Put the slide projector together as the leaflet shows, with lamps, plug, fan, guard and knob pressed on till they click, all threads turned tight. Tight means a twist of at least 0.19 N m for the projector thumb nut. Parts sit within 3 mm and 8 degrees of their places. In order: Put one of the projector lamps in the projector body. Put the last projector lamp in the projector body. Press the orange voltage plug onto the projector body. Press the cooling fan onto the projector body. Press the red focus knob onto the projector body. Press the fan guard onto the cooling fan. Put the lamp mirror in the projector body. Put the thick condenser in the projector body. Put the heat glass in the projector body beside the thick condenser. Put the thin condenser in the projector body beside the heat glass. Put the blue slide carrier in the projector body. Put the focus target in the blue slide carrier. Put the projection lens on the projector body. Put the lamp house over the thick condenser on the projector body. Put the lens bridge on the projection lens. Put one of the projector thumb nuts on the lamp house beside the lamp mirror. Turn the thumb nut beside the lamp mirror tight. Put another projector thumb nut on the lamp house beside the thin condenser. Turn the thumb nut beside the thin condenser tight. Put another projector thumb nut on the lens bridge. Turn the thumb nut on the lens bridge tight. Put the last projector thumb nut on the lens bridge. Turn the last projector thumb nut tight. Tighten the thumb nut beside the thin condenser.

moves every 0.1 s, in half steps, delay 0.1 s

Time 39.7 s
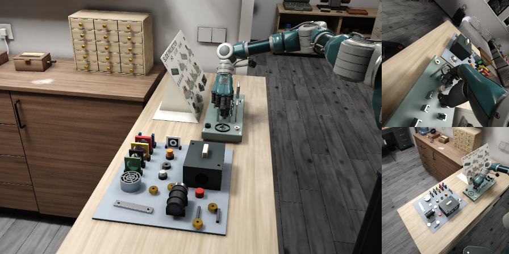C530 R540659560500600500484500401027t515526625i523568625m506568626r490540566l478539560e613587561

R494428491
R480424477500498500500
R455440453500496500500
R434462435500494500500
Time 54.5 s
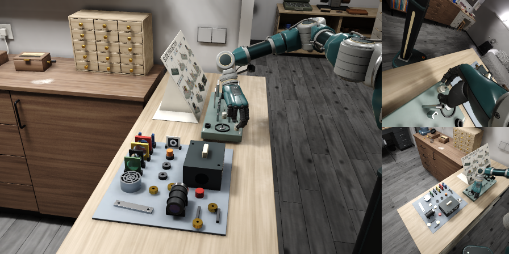C530 R547657536499600500536500407031t515524624i524570625m507570625r490540563l478540557e611584561

R433470456500510500500m500501500r500500502
R414474447500510500500r500500502l500500501
R408480442501512498500r500500502
R407482441500512500500r500500502
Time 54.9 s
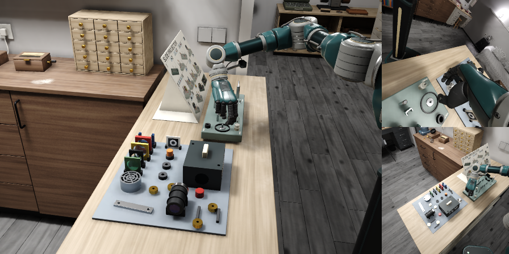C530 R530652526500600500529500404032t515524624i524570625m507570625r490540565l478540559e596584559

R407484441500512500500e414506474
R407488441500512500500l501499501
R407490441499512502500
R407494441500512503500
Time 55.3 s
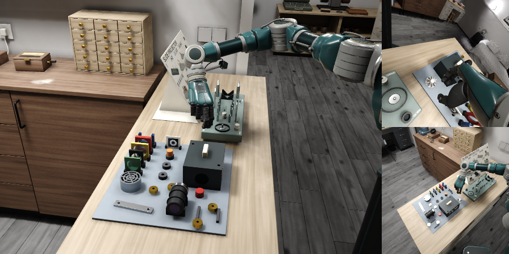C530 R512650515501600500521500402032t515524624i524570625m507570625r490540566l479539559e577584553

R408498442500512503500
R416510448502512501500
R428522455502510501500
R458538473
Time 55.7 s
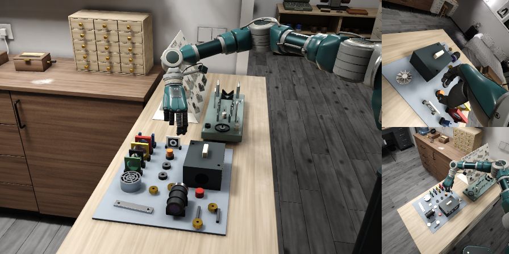C530 R492651503501600500513500401032t515524624i524570625m507570625r490540566l479539560e560582542

R484546488
R500538500
R504524501
R504512501
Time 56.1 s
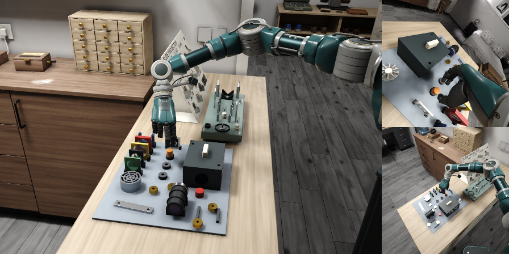C530 R488660501500600500512500401032t515524624i524570625m507570625r490540566l479539560e556582538

hold
hold
R504498498
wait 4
R507496500
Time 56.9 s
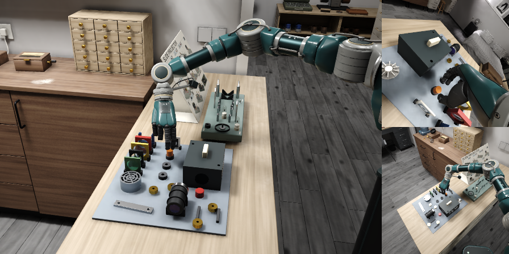C530 R488661501500600500512500401032t515524624i524570625m507570625r490540566l479539560e556582538

hold
hold
hold
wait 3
R506512499
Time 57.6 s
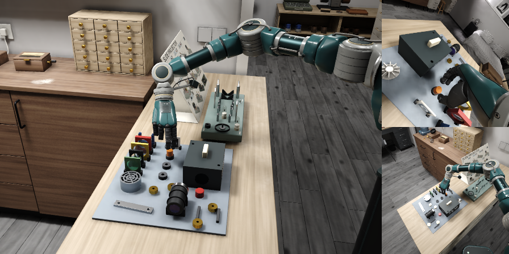C530 R489661501500600500512500401032t515524624i524570625m507570625r490540566l479539560e556582538

R508524499
R507530498
R504528498
R506522499
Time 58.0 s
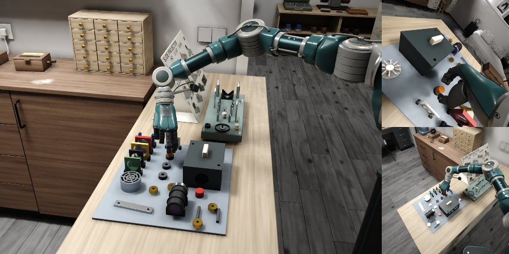C530 R489667501500600500512500401032t515524624i524570625m507570625r490540566l479539560e555583537

R504512501
R503504500
R503500500
hold
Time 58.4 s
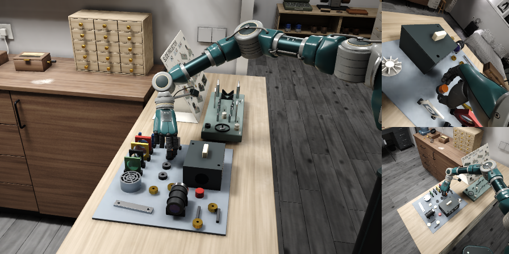C530 R489669501500600500512500401032t515524624i524570625m507570625r490540566l479539560e554584536

hold
Rt500502500i500498500m500497500
R504498498t500505500i500496500m500495500
Rm500495500
Rt500504500i500496500m500494500
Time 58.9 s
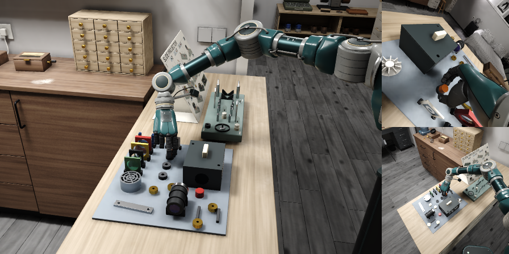C530 R489669501500600500512500401024t515527624i524567625m507566626r490540566l479539560e554584536

Rt500504500i500496500m500494500
Rt500504500i500496500m500494500
Ri500496500m500499499
Rt500499500i500496500m500500499
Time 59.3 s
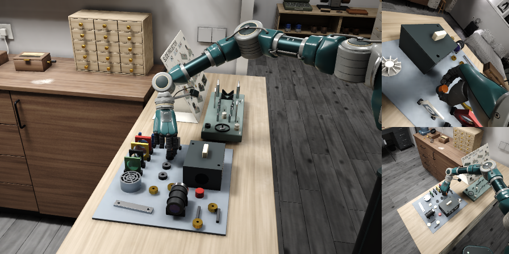C530 R489669501500600500512500401018t516530625i524562625m507563626r490540566l479539560e554584536

Ri500496500
Ri500496500
Ri500496500
Rt500501500i499499500
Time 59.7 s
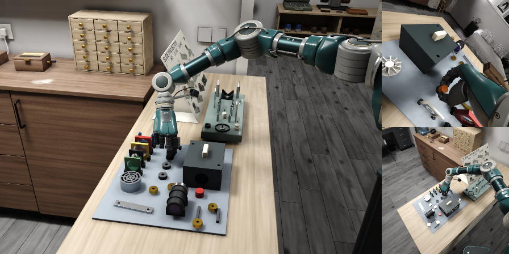C530 R489669501500600500512500401018t515528625i524559625m507563625r490540566l479539560e554584536

Rt500508498i499498499m500497499r500500499l500500499
Rt500511497i499497498m499495498r500500497l500500497
Rt500509498l501500497
Rt501509497i499495498r500500497
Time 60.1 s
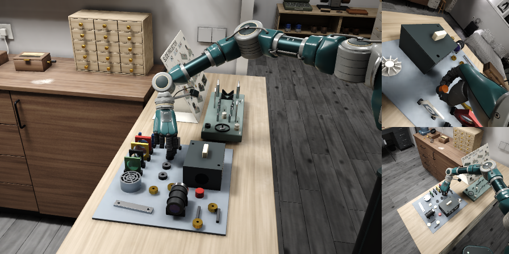C530 R489669501500600500512500401015t515531624i524559625m506562625r490540564l479539557e554584536

Rt501511497m500494498r500500497l501501497
Ri499495499
Rr500500497
R503494500r500500497l500500498
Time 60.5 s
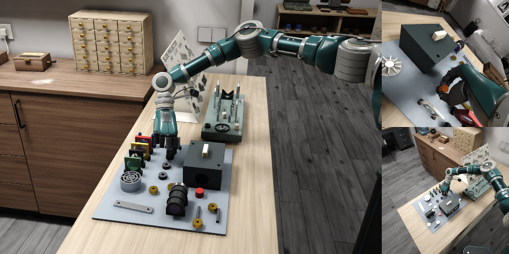C530 R489669501500600500512500401014t515531624i524558625m506562625r490540561l479540554e554584536

R503482500
R506468499r500501497l500500498
R507452500500502500500
R512438504500504500500
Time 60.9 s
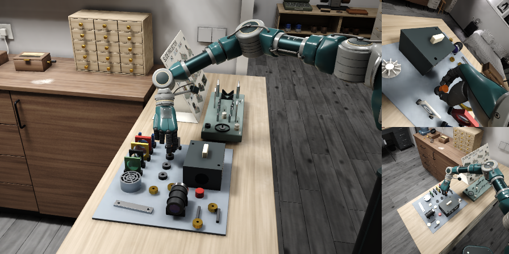C530 R489663501500600500511500401014t515531624i524558625m506562625r490540558l479540552e556583538

R535432514500514500500r500501499l500501499
R557434524498524499500e584502562
R574448534498530499500e604510565
R581464539498534499500t501511497i499494498m500493497r499501499l500501499e609516558
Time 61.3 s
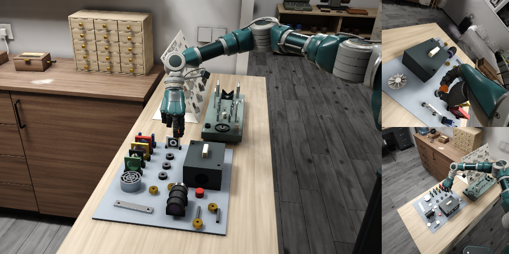C530 R502649507500600500492500400014t515531624i524558625m506562625r490541557l479541551e573583551

R577476544498536499500t501513497i498493498
R570480551500536500500t501515495i498493497m500492496r499501499
R559486558500534500500r500501499
R550494566498534499500i499493497
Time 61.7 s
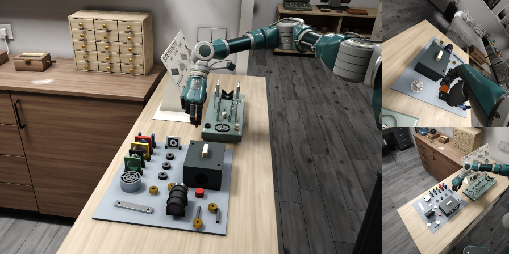C530 R514646517499600500469500405014t515531624i523558625m506562625r490542556l478542551e596584559

R538500575498536499500
R529504580500536500500
R523510578501532498500
R521516569501528498500
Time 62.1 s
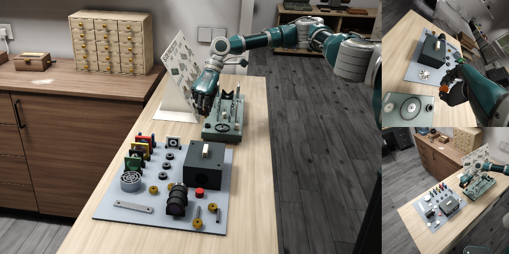C530 R522647536500600500444500417013t515531624i524558625m507562625r490543556l478542551e611583561

R514528548500520500500
R508536526500512500500
R501530508
R500520500
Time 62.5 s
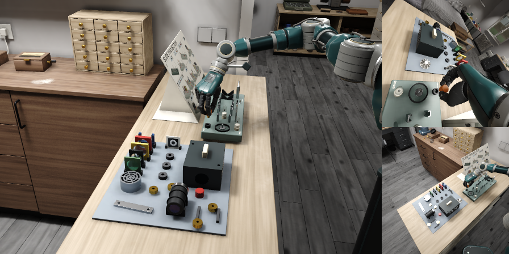C530 R523653541500600499438500422013t515531624i524558625m507562625r490543556l478542551e614585561

R500510497
R500504497
hold
hold
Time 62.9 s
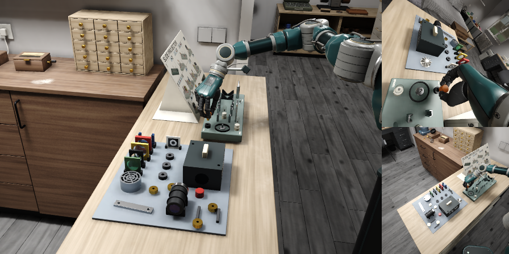C530 R523655541500600500438500422013t515531624i524558625m507562625r490543556l478542551e614585561

hold
hold
hold
R498500496
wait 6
R502506494
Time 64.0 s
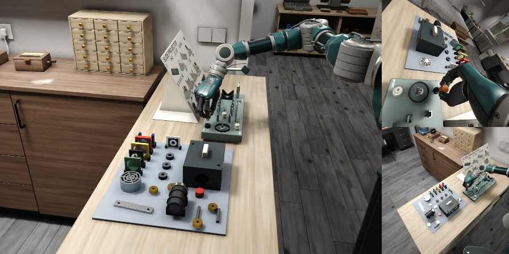C530 R523655541500600500438500422013t515531624i524558625m507562625r490543556l478542551e613586561

R502514491
R502516491
R501514496
R500512497
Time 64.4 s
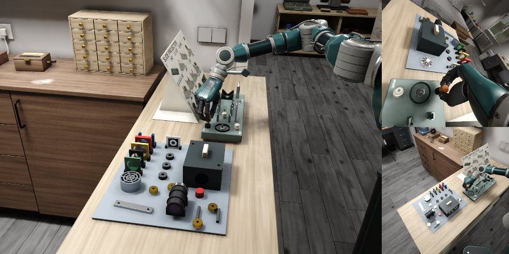C530 R523658540500600500438500422013t515531624i524558625m507562625r490543556l478542551e613586561

R501510498
R501506498
hold
hold
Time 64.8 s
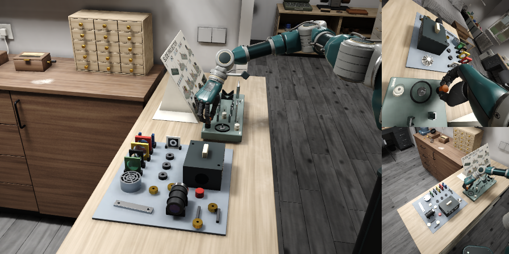C530 R523660540500600500438500422013t515531624i524558625m507562625r490543556l478542551e613587561

hold
R501500496t502523492i498489496m499488495
R501502496t503529488i497487494m499485493
R500504497i497486495
R500508497t503529488m499484493
R500512497
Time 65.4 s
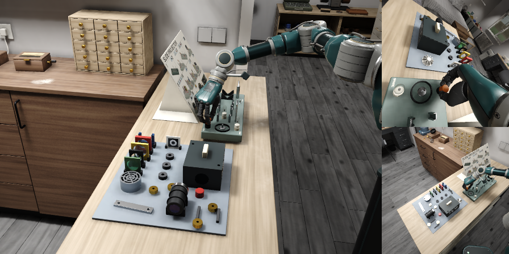C530 R523660540500600500438500422012t515532624i523558625m506562624r490543556l478542551e612587561

R500514497
R501518498
R500524500
R500524500t504530487m500486494
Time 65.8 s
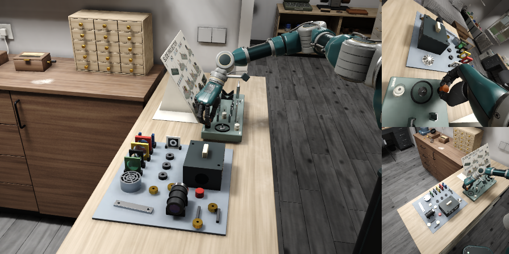C530 R523661540500600499438499422012t515532624i523557625m505561624r490543556l478542551e612588561

R500520500
R498510499
R498500499
R500494497
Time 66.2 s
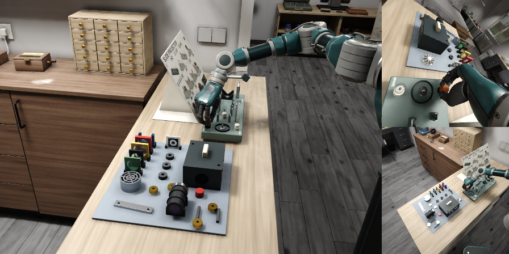C530 R523661540500600500438500422012t515532624i524557625m505561625r490543556l478542551e612588561

R500488497
R500488497
hold
hold
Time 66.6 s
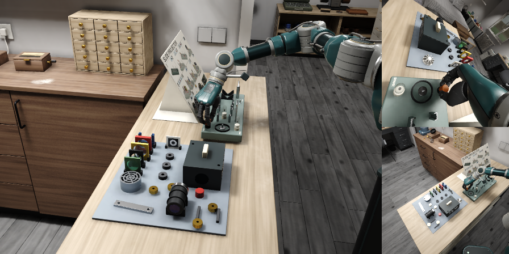C530 R523661540501600500438500422012t515533624i524557625m505562625r490543556l478542551e613587561

R500492497t501516495i499493497m500492497
R500494497t501500500i500499500m500499500
Rt500499500i500501500m500501500
Rt500499500i499502500m500502500
Rt500499499i499502499m500502499
